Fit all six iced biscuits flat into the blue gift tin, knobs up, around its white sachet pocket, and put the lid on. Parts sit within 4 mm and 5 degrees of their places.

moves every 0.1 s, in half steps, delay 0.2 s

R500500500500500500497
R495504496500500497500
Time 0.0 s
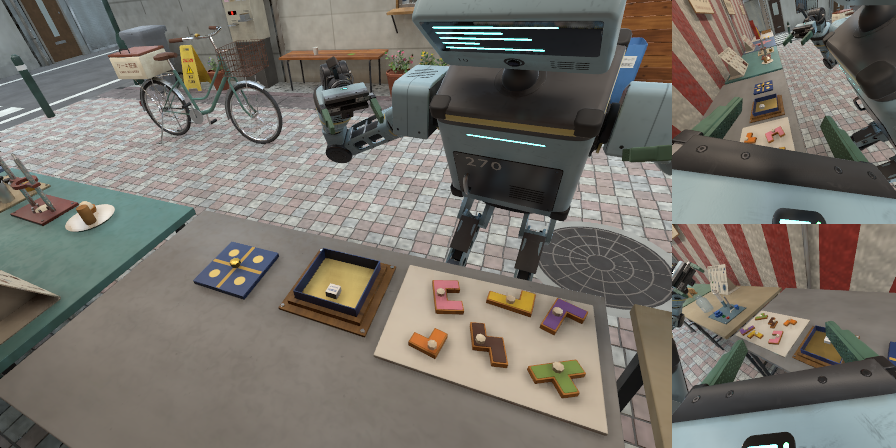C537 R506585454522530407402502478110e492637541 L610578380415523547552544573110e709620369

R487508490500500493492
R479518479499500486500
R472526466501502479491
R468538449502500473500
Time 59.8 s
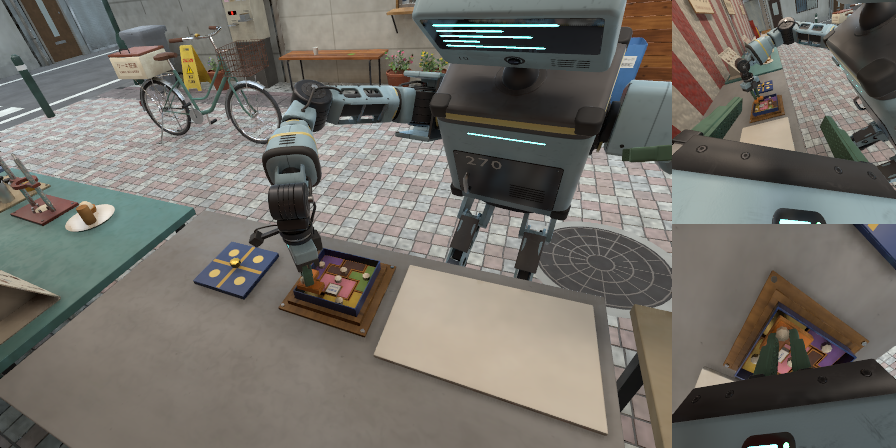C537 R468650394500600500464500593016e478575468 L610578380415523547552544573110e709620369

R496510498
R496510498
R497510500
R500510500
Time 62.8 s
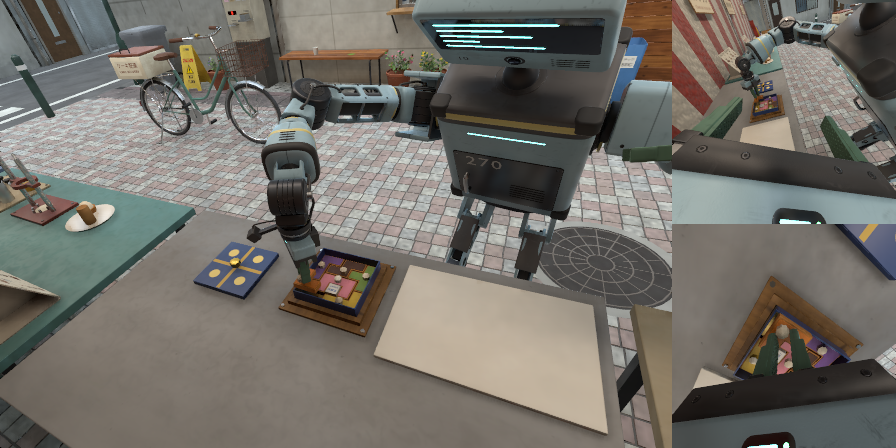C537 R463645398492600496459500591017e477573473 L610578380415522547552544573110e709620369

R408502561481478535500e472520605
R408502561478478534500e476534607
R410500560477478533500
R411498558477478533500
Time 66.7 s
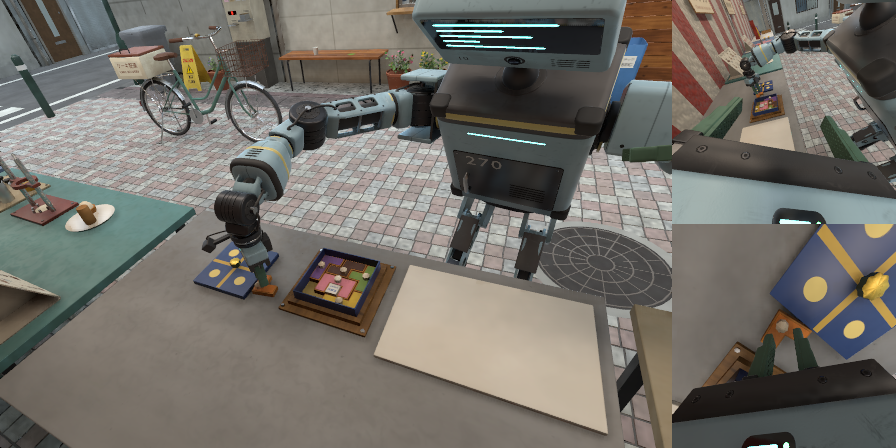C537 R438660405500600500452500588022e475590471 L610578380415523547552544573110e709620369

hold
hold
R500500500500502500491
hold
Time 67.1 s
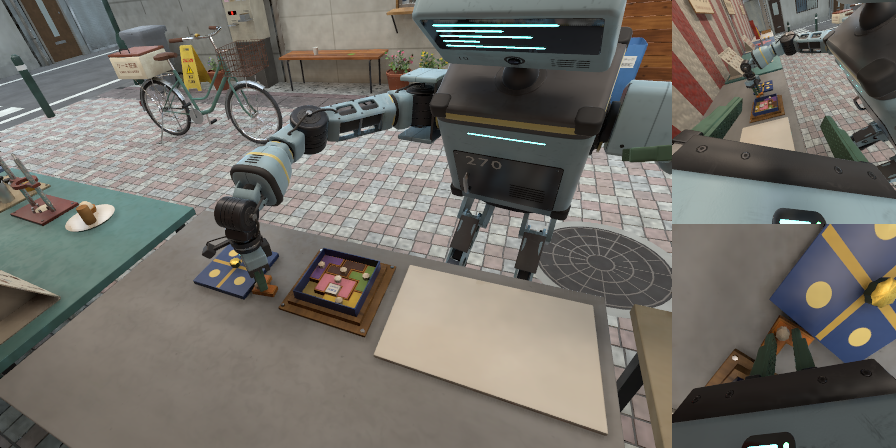C537 R437661405500600500452500588022e475590470 L610578380415523547552544573110e709620369

R500500500500500500500
hold
R500500500500500500496
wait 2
R500484500
R500464500
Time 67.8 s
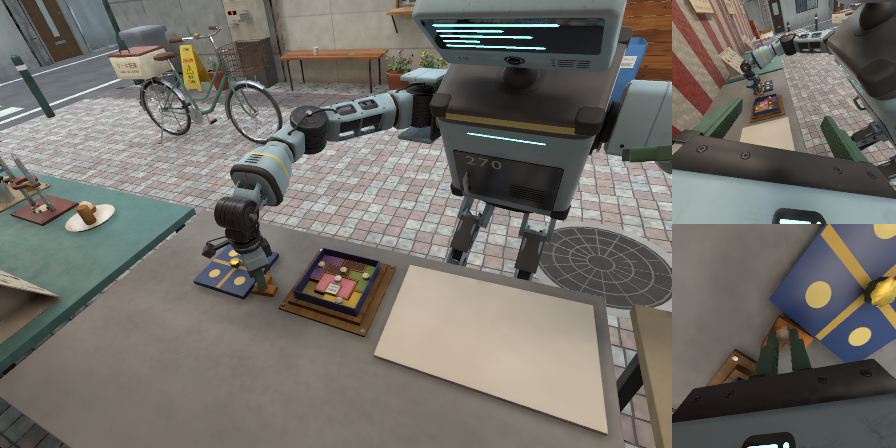C537 R437661405500600500453500588016e475590470 L610578380415523547552544573110e709620369

R500444500
R507438500
R533442490500504500500
R562454482500508500500e500462507
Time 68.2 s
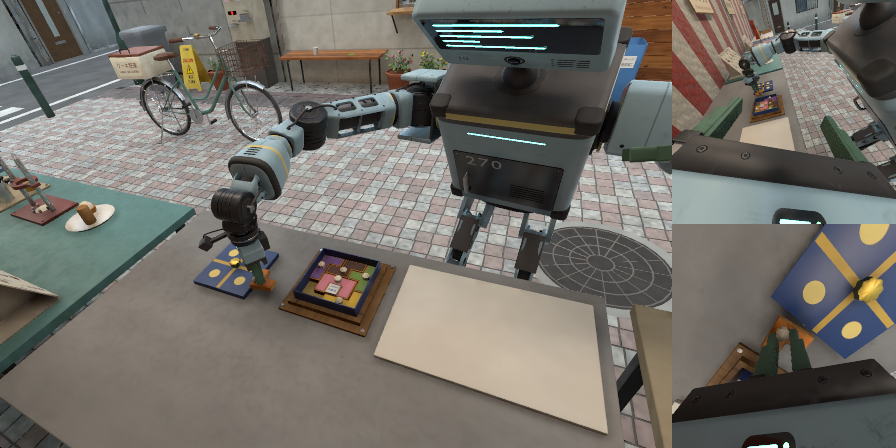C537 R438651405500600500453500588016e475585472 L610578380415523547552544573110e709620369

R589476474502512499500e505466506
R605492469502514499500
R601504470502512499500
R586508474500510500500
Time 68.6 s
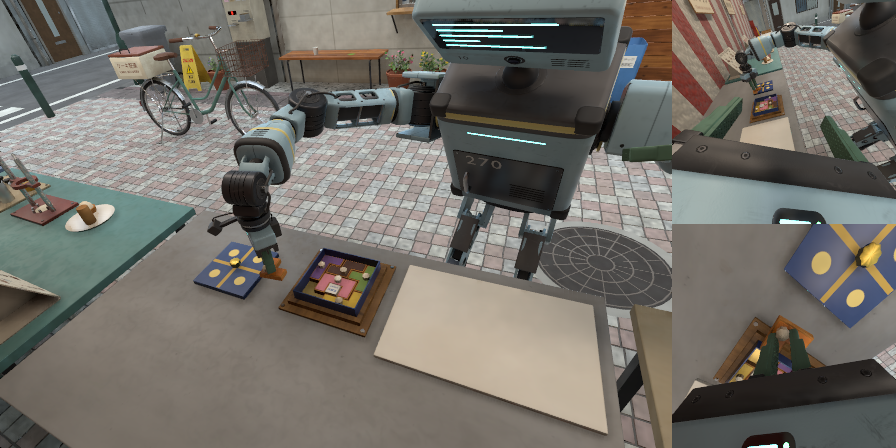C537 R453644400500600500459500591016e475579473 L610578380415523547552544573110e709620369

R558516483499508498500
R530518490
R510514497
R504508499
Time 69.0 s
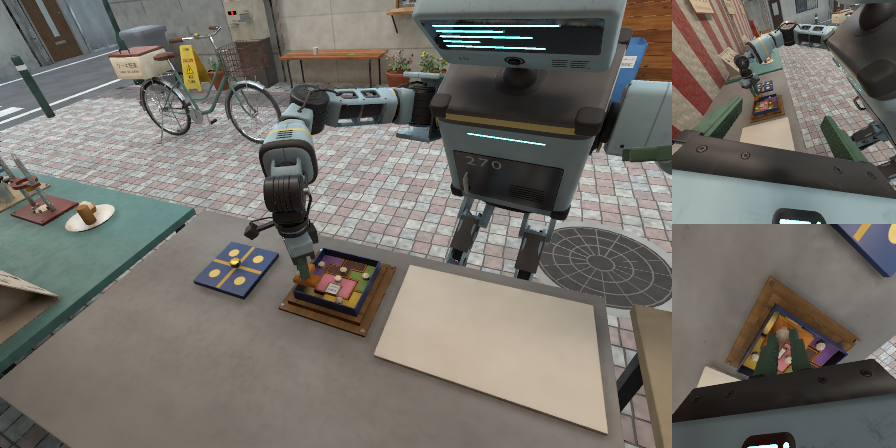C537 R469647395500600500466500594016e476578471 L610578380415523547552544573110e709620369

hold
R500502500
hold
hold
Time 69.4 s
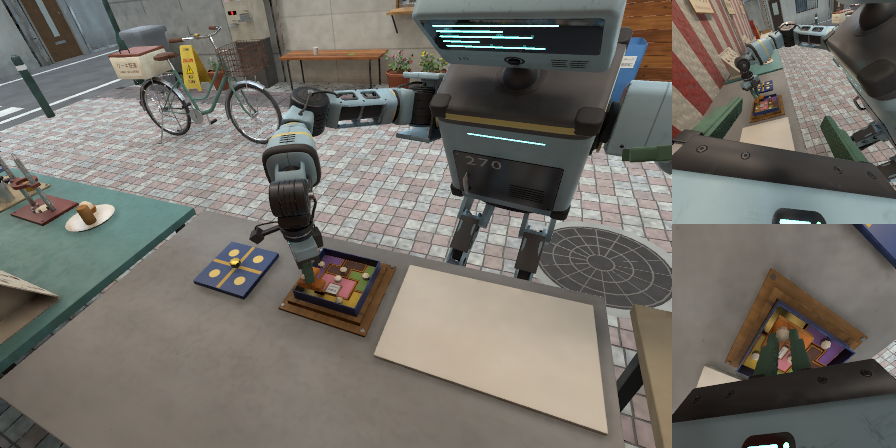C537 R469648395500600500466500594016e476579470 L610578380415523547552544573110e709620369

hold
R499502498500502500500
R496504498
R494508499500502500500
R494510499500502500500
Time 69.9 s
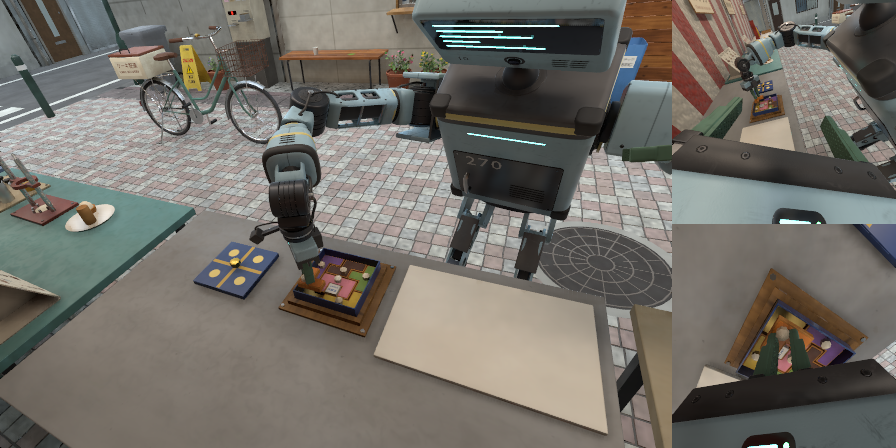C537 R469649395500600500466500594016e476579470 L610578380415523547552544573110e709620369

R496510498
R496508498
R497508500
R497510500
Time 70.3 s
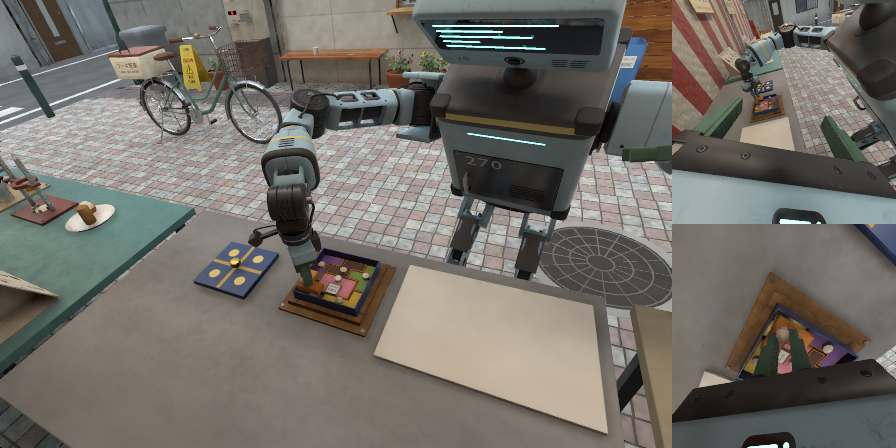C537 R468651394500600500467500594016e476580469 L610578380415523547552544573110e709620369

R496510498
R496510498
R499510498
R500510500
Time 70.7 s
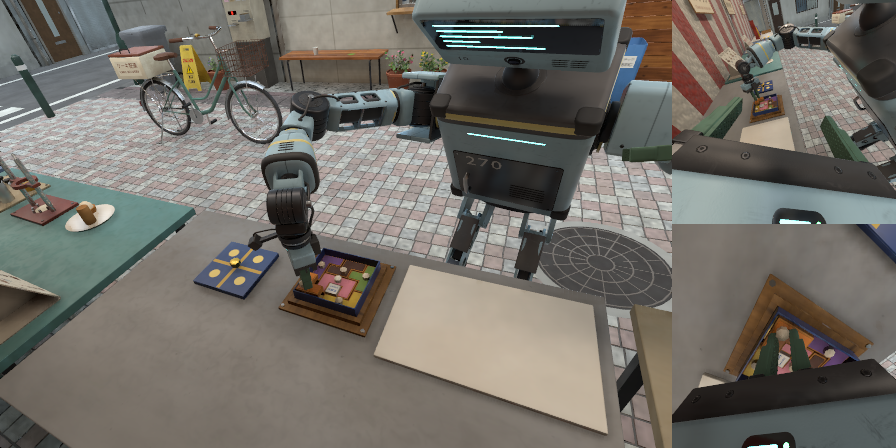C537 R467653394500600500467500594016e476581469 L610578380415523547552544573110e709620369

R500510500
R500510500
R500510500
R500510500
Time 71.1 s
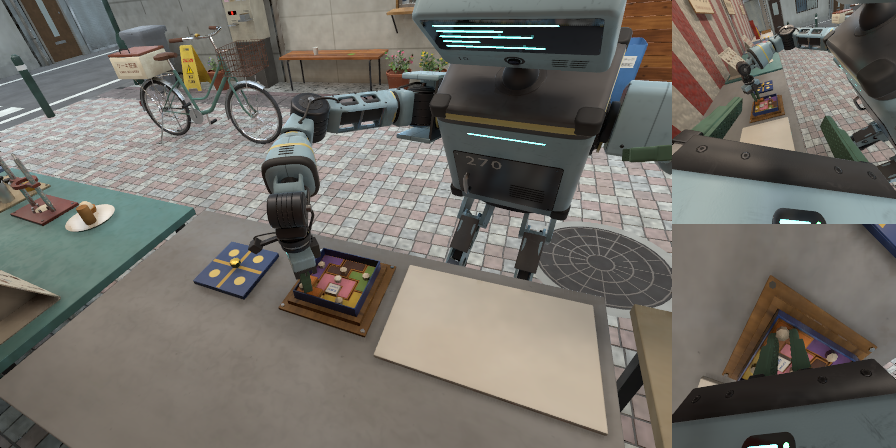C537 R467655394500600500467500594016e476582469 L610578380415523547552544573110e709620369

R500510500
R500510500
R500510500
R500510500
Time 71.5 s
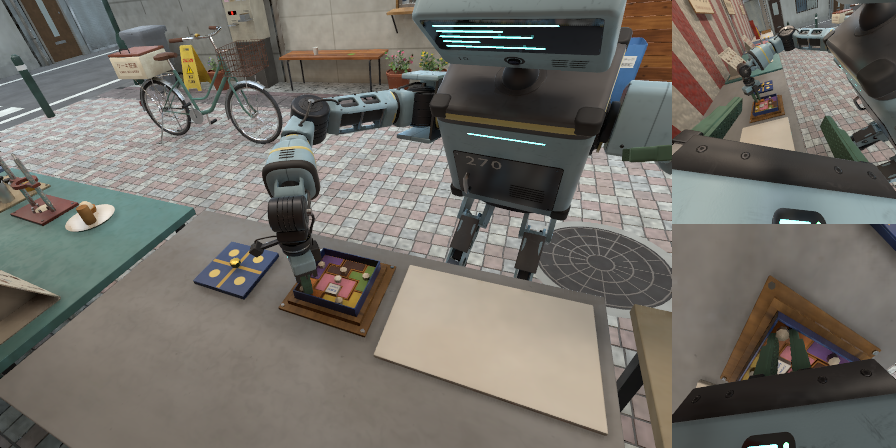C537 R467658394500600500467500594016e476584468 L610578380415523547552544573110e709620369

R500512500
R500500500
hold
hold
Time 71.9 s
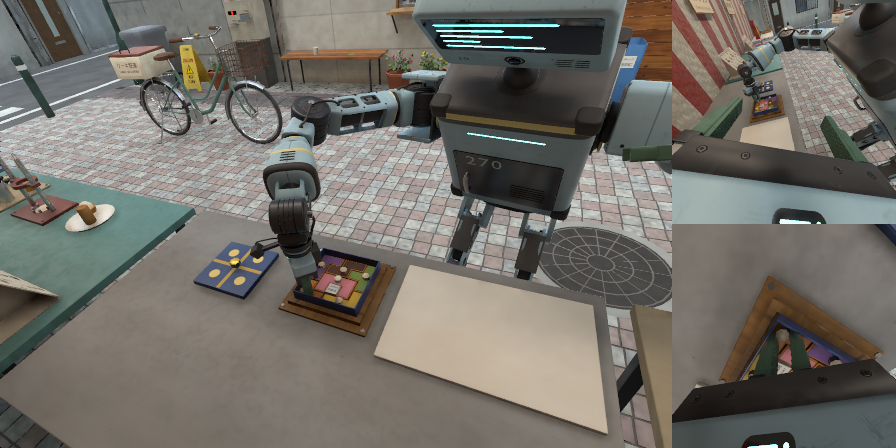C537 R467658394500600500467500594016e476584468 L610578381415523547552544573110e709620369

hold
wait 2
R503500500
R503500500500500500510
R501500502500500500504
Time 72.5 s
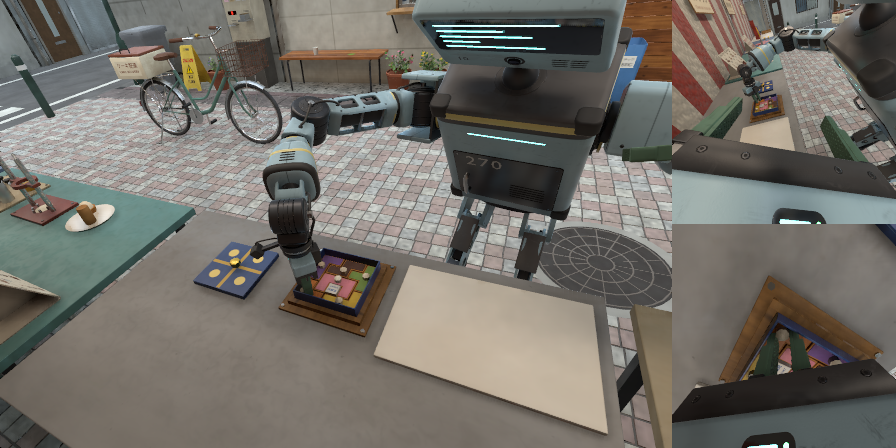C537 R467658394500600500467500594016e476584468 L610578380415523547552544573110e709620369

hold
R504498502500500500504
R507496502500500500508
R508490504
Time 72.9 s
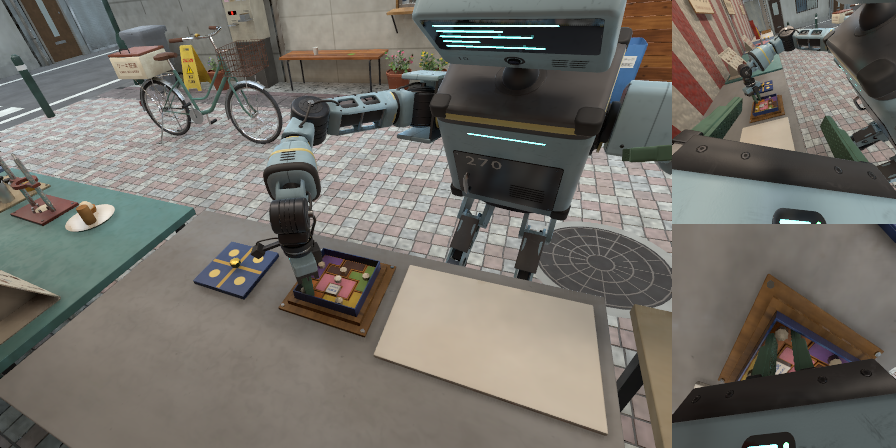C537 R468658394500600500467500594024e476584469 L610578380415523547552544573110e709620369

R510482503
R510468503
R504456505
R489450511499496506500
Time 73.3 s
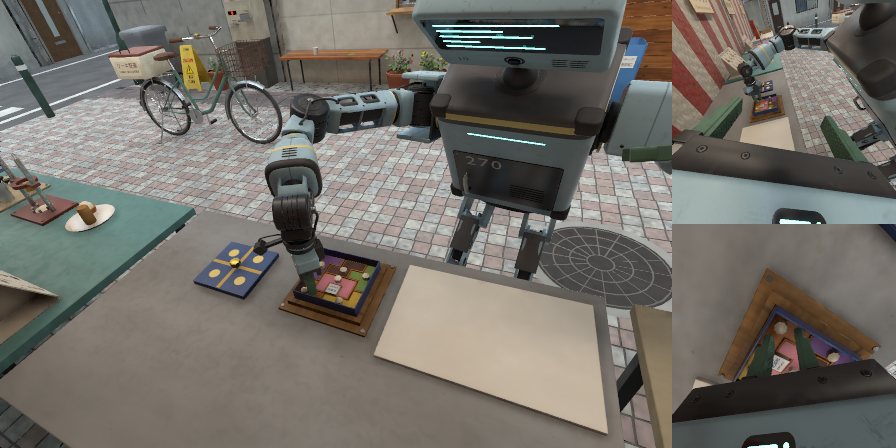C537 R470654395500600500467500594028e476581470 L610578380415523547552544573110e709620369

R470454520495492514526
R442474540490486523500
R419494555486480531500
R408502561483476533500e479502594
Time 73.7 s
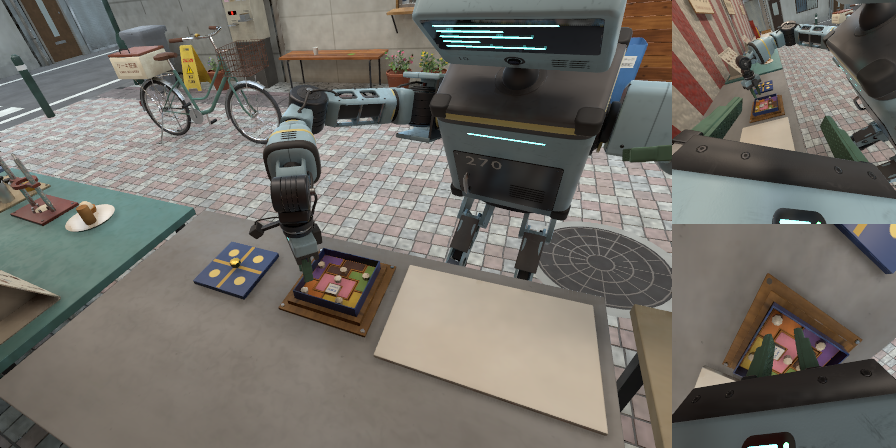C537 R465645398493600497463500593041e474577478 L610578380415522547552544573110e709620369

R408500558483476533500e485508598
R408500558480476533500e489516604
R410502560479476531500e495526608
R410500560476476531500e502532607
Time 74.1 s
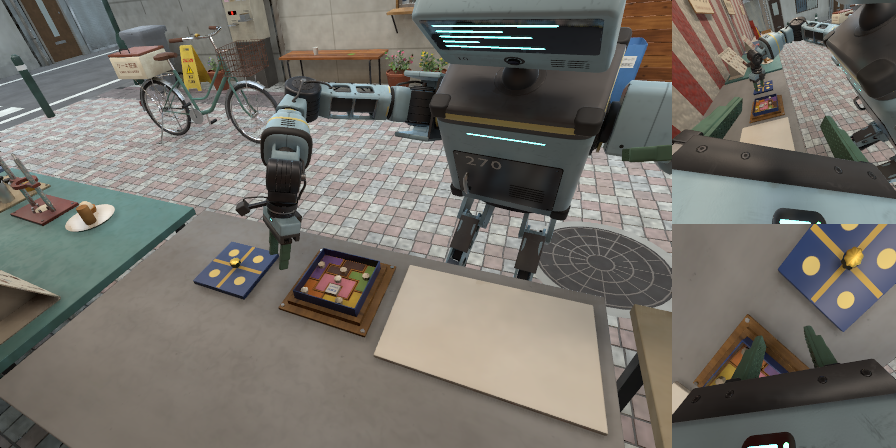C537 R446645411470594481447500585054e470579500 L610578380415522547552544573110e709620369

R412504556476476531500
R422514543478480524500
R436526529483486518500
R457530510490492510500
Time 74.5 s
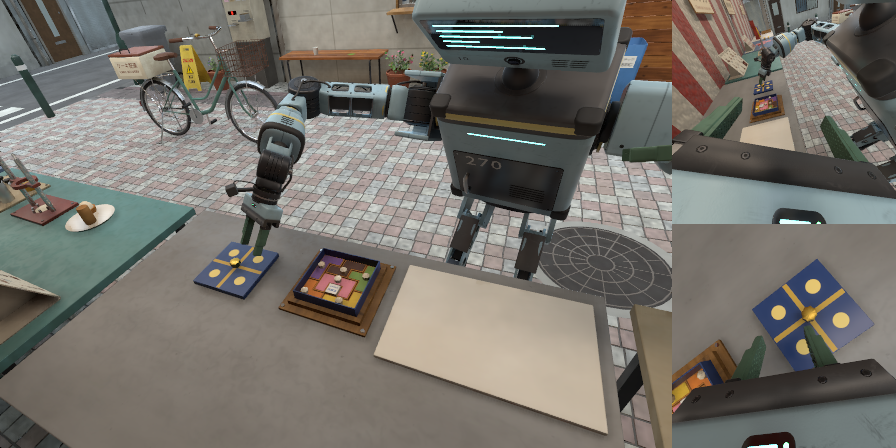C537 R425647425455579457431500573054e472587520 L610578381415522547552544573110e709620369

R479528499495496504500
R492516496
hold
hold
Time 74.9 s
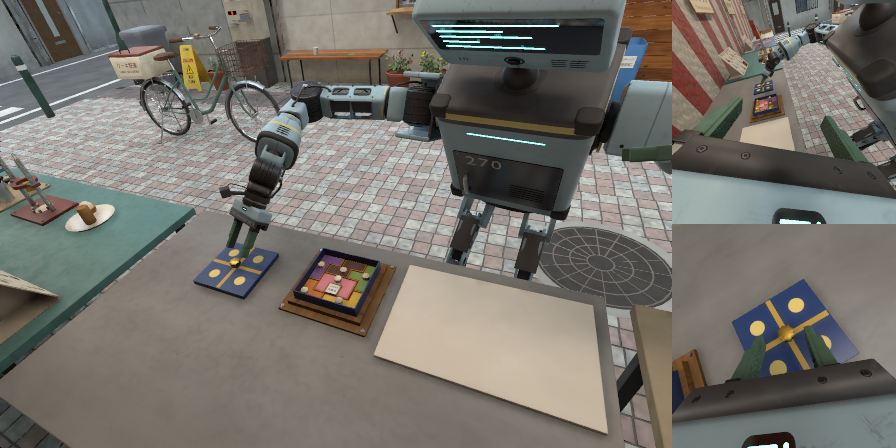C537 R419652426454574452428500570054e472589521 L610578380415523547552544573110e709620369

hold
hold
R492514493
R487528487
R487534487
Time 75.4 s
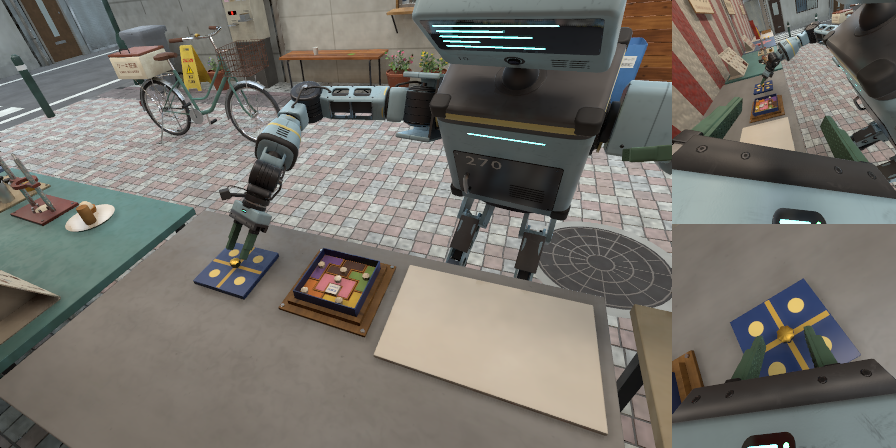C537 R418653426454574452428500570054e471590520 L610578380415523547552544573110e709620369

R490528490500500500486
R494518495
R498508497
R500504500
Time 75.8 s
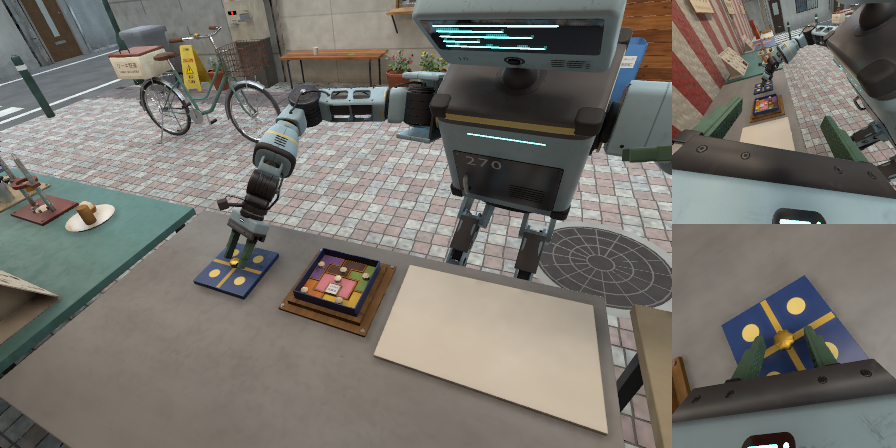C537 R416659424454575452428500570045e470591516 L610578380415523547552544573110e709620369

R500502500
hold
R500500500500500500479
hold
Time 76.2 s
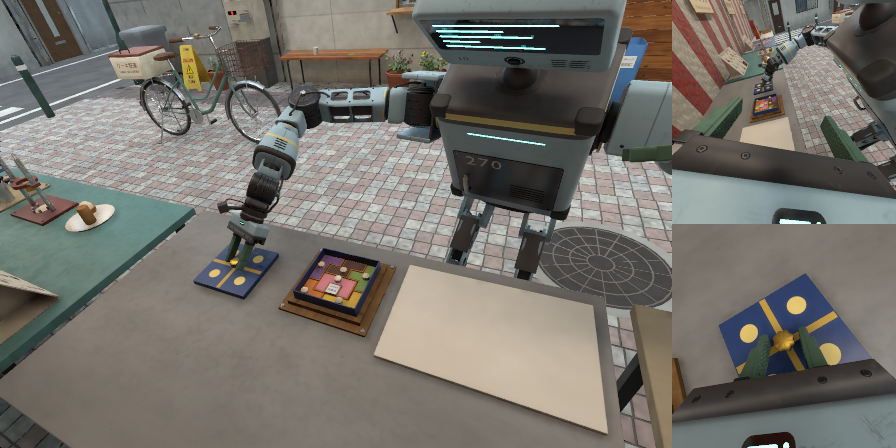C537 R415660423454574452428500570040e470591515 L610578380415523547552544573110e709620369

hold
hold
hold
hold
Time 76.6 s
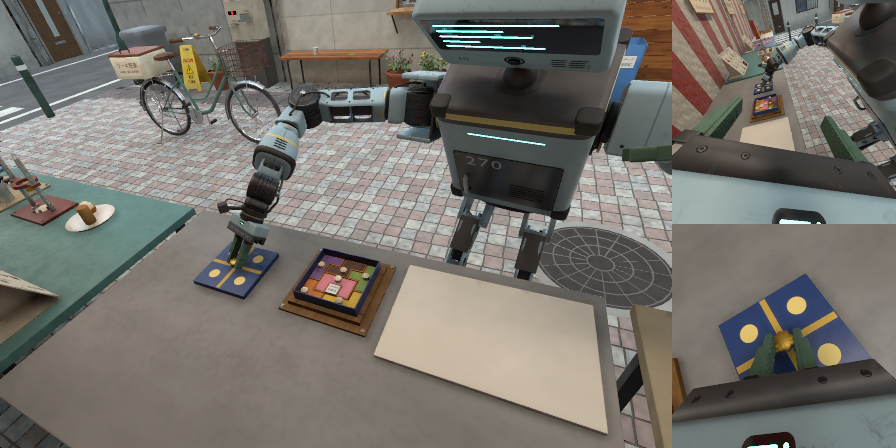C537 R415660423454574452428500570025e470591515 L610578380415523547552544573110e709620369

R500484500500500500493
R500464500
R500446500
R503436500
R512434499
